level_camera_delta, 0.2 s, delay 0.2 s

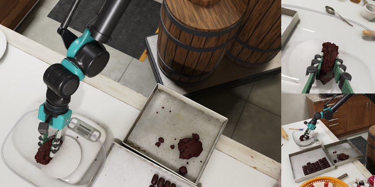R -293 893 165, -30 75 -59, -89 0 45, 26. Camera 1713, 0 93 37, 100 0 0

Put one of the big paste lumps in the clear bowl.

R499502499500500500527
